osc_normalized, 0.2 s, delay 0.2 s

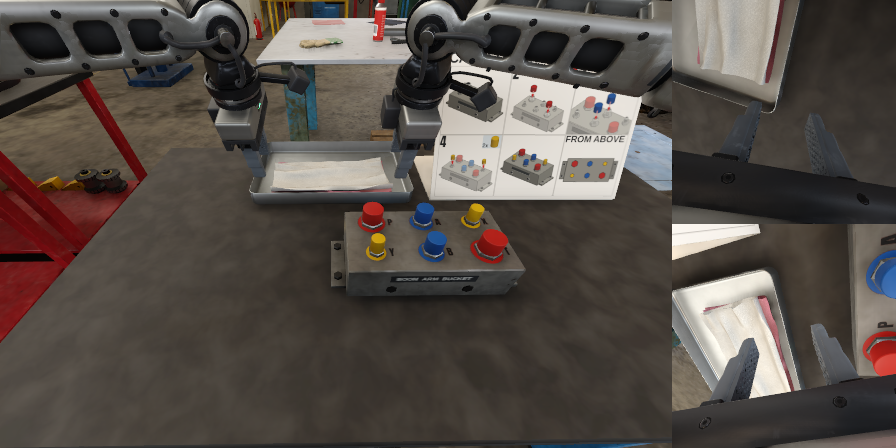R 533 -113 138, 26 1 -96, -96 -1 -26, 52. L 531 134 137, 26 0 -96, -96 -1 -26, 44. Base. Head 0 45. Camera 122 0 382, 71 0 -71, 0 -100 0

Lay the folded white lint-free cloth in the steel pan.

[-0.214, -0.189, 0.050, -0.012, 0.089, -0.011, -0.74, -0.210, 0.157, 0.050, -0.001, 0.082, -0.002, -0.67, 0.000, 0.000, 0.000, 0.000, 0.000]
